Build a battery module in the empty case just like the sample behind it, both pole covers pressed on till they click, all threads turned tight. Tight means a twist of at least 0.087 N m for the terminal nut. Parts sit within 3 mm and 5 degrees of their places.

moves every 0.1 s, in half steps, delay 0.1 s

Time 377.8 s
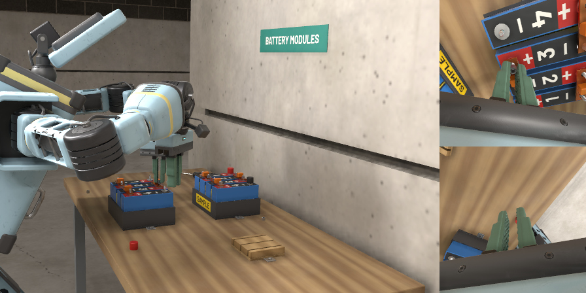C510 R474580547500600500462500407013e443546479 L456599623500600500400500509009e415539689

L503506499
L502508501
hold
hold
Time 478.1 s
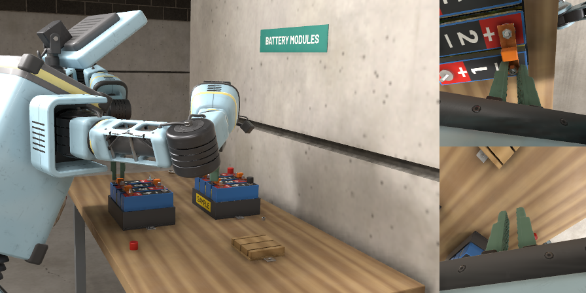C510 R498580564500600500491500400013e488546490 L422600634501600499400501496014e381516694

hold
hold
L500500500500518500500
L500500500500564500500
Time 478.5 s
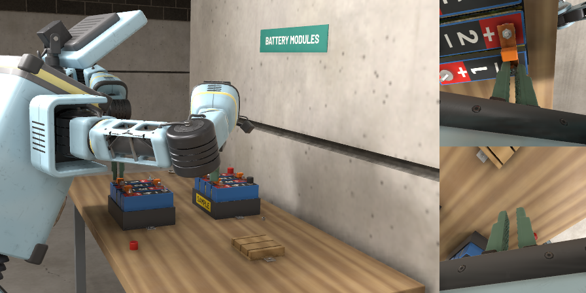C510 R498580564500600500491500400013e488546490 L422600634501600499400501497009e381516694

L500500500500602500500
L500500500500618500500e500516507
L500500500500620500500
L502500501500620500500
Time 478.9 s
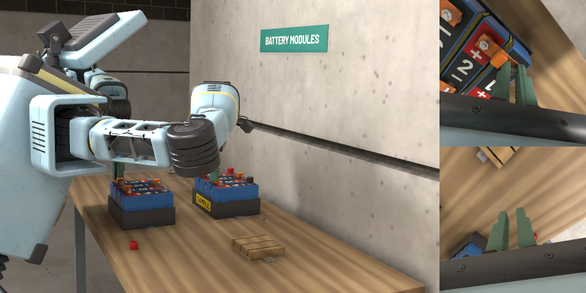C510 R498580564500600500491500400013e488546490 L422600634501600499425501566009e381520695

L502500501500618500500
L502500501500618500500e502516504
L502500501501620498500
L502500501501618498500e500512504
